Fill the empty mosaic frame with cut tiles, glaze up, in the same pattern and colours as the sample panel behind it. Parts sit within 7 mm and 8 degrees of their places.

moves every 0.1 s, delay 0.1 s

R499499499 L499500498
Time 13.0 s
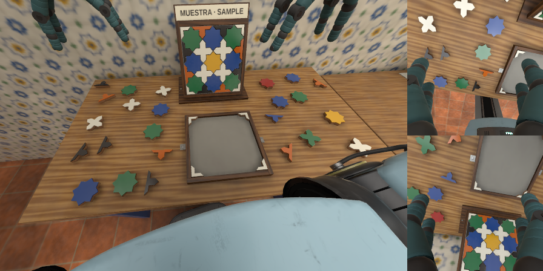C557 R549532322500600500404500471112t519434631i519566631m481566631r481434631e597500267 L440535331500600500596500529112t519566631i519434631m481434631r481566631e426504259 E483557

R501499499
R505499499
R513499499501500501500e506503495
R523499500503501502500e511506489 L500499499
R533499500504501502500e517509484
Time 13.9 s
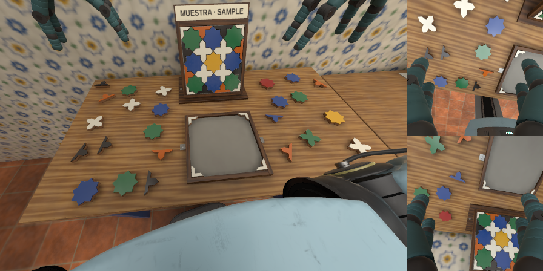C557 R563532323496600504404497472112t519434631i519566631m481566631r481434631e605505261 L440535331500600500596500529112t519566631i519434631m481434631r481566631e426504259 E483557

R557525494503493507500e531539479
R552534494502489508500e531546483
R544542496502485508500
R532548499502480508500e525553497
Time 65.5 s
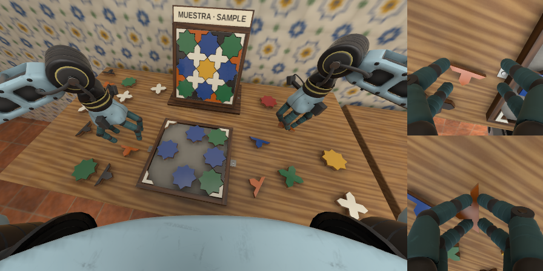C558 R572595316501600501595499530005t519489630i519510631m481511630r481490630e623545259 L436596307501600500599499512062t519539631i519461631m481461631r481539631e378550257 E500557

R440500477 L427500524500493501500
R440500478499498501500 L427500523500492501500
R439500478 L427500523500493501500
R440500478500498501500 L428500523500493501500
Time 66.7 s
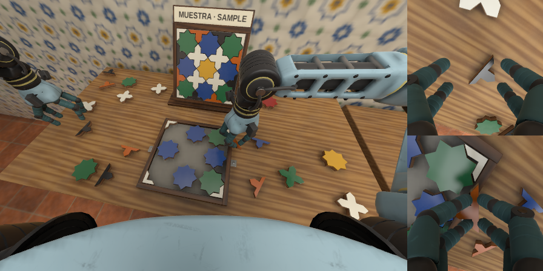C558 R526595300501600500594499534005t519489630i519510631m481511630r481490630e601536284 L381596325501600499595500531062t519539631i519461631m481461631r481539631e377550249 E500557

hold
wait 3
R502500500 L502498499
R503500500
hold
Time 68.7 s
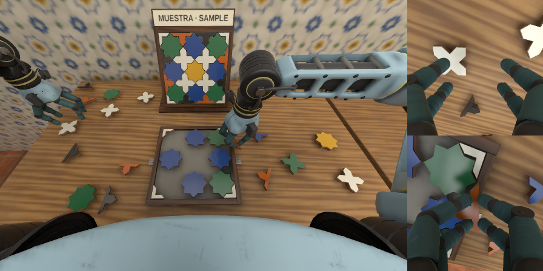C558 R526596300500600500594500534005t519489630i519510631m481511630r481490630e601536284 L381596326500600500595500531062t519539631i519461631m481461631r481539631e376550250 E500557

B511546430
B511542436
L502498499501500500500 B509536445
B507529457
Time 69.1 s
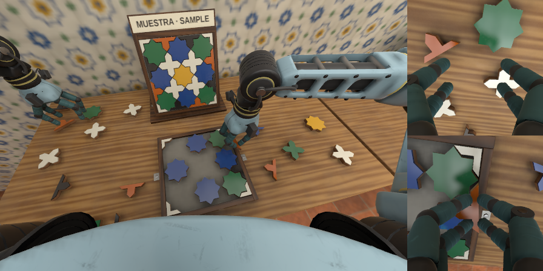C558 R527595300500600500594500534005t519489630i519510631m481511630r481490630e602536284 L382596326500600500595500531062t519539631i519461631m481461631r481539631e377550250 E500557

B504520470
B502510484
hold
hold
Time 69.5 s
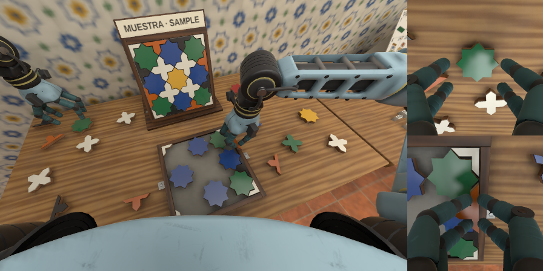C558 R527596300500600500594500534005t519489630i519510631m481511630r481490630e603536283 L382596325500600500595500531062t519539631i519461631m481461631r481539631e377550249 E500557

hold
hold
L499501499
R500504499 L501507499
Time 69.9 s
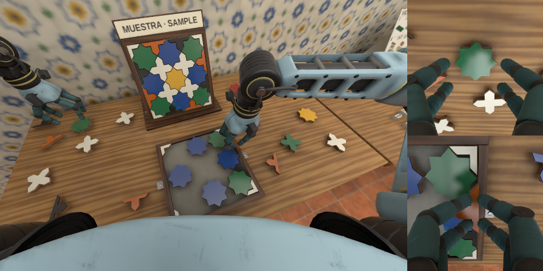C558 R526596300500600500594500534005t519489630i519510631m481511630r481490630e601536284 L381595326500600500595500531062t519539631i519461631m481461631r481539631e376550250 E500557

R501508498500501500500 L502515498
R501511498 L503520498
R501511499 L502521498
R501510499 L502519498
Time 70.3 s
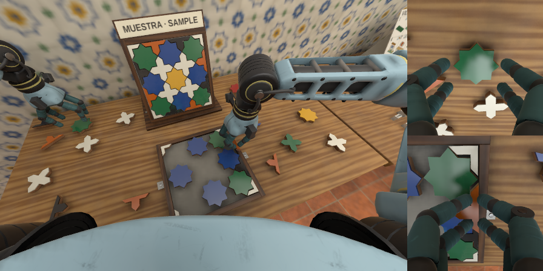C558 R526598300500600500594500533005t519489630i519510631m481511630r481490630e601537284 L381599325500600500595500531062t519539631i519461631m481461631r481539631e376551249 E500557

R501508499500501500500 L501516499
R501507498 L501513499
R501505499 L501511499500501500500
R501504499 L501508499
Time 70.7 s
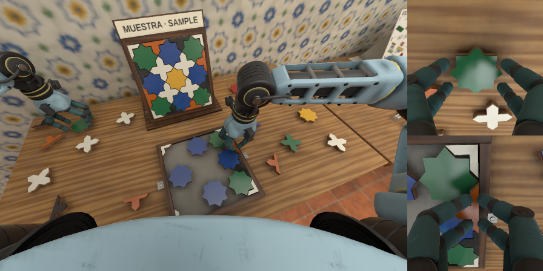C558 R527601300501600500595500532005t519489630i519510631m481511630r481490630e601538285 L382605325500600500595500531062t519539631i519461631m481461631r481539631e376552249 E500557

R501503499t500505498i500491496m500491496r500508496 L501505499t500495500i500505500m500505500r500495500
Rt500502499i500497499m500497499r500503499
Rt500499500i500501500m500501500r500499500 L501501499t500495500i500505500m500505500r500495500
Rt500497500i500503500m500503500r500497500 Lt500495500i500505500m500505500r500495500
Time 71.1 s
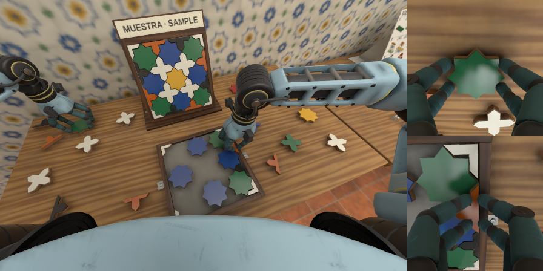C558 R527602300501600500595499532005t519489630i519511631m481511630r481489630e601539285 L382608325500600500595500530056t519536631i519464631m481464631r481536631e376552249 E500557

Rt500497500i500503500m500503500r500497500 Lt500495500i500505500m500505500r500495500
Lt500498500i500504500m500504500r500496500
Ri500503500m500502500r500498500 Lt500495499i500509498m500509498r500492498
Rt500498500m500502500r500498500 Lt500492498i500515497m500514497r500487497
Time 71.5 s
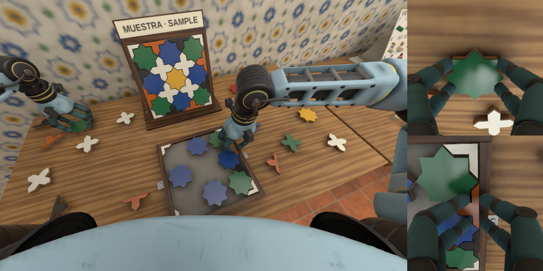C558 R527602300501600500595500532012t519486630i519514631m481514631r481486631e601539285 L382608325500600500595500530052t519534631i519466631m481466631r481534631e376552249 E500557

R500498499i500502500 L501498499t500491498m500514497r500486497
R500492499r500498500 L501491499
R503485500500501501500t500493500i500507500m500507500r500493500 L503482498t500492499r500487498
R514482505501508500500t500482501i500518500m500519501r500481501 L511472495500500501500
R528483511501516500500t500478501i500522500m500522501r500478501 L522466492
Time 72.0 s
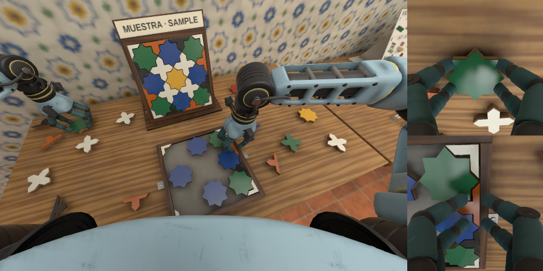C558 R526600300500600500595500532019t519482631i519517631m481517631r481483631e601538284 L382606325500600500595500530050t519533631i519467631m481467631r481533631e376552248 E500557

R542488517500523500500t500484500m500517500r500483500 L539469487500499502500
R552493521500528500500 L553477482499499503500
R558497524500531500500 L564487479499499503500
R560499525500533500500e529507467 L568494477499499503500
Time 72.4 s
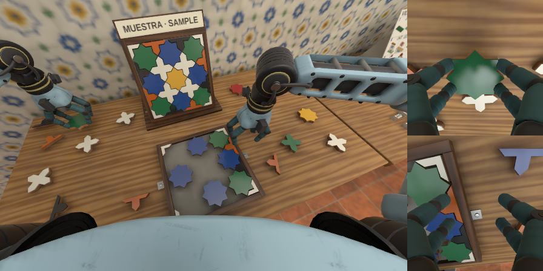C558 R537596305500600500599500512060t519461631i519538631m481538631r481462631e609538278 L392597322498600500595502531050t519533631i519467631m481467631r481533631e376551248 E500557

R560499525500533499500e525506469 L570498476499500503500
R560500525500533499500e520505472 L571499475498500502500
R560500525500533499500 L571499475498500502500
R560500526501533499500 L571500475498499502500e512493531
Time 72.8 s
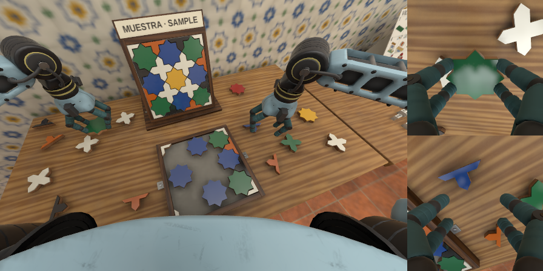C558 R556595313499600500597500476062t519460631i519539631m481539631r481461631e618541267 L413595315494600499595506531050t519533631i519467631m481467631r481533631e376550251 E500557

R561500525501533499500 L571500476499499502500
R561500526501533499500 L571500476499499502500
R561500525500533499500 L571499475498499502500
R560500525500533499500 L571500475498500502500
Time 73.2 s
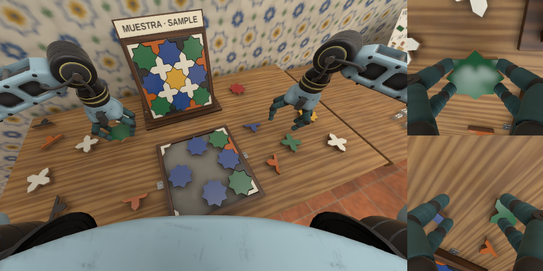C558 R575595321499600500582501442062t519460631i519539631m481539631r481461631e622543260 L435595308491600498594509532050t519533631i519467631m481467631r481533631e381548261 E500557

R560500525500533499500 L570500475498500502500
R559501525501533499500 L570500476499500502500
R555505524501531499500 L566501477499499502500
R549510521501528499500 L561502478499499502500
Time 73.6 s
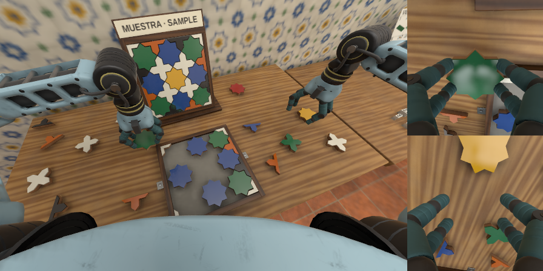C558 R594595329499600500556500417062t519460631i519539631m481539631r481461631e623545258 L457595300488599497594513532050t519533631i519467631m481467631r481533631e392546278 E500557

R537515516501523499500 L549504482
R524517510501518499500e498500505 L537505486499500501500
R512513505500511499500 L523504491
hold
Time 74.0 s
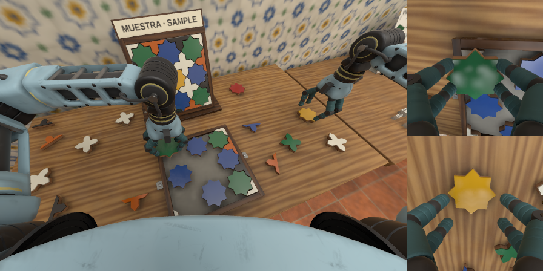C558 R607600335499600500531500405062t519460631i519539631m481539631r481461631e622546260 L474596294485599496593516532050t519533631i519467631m481467631r481533631e406545289 E500557

R501502500 L504501497
hold
hold
hold
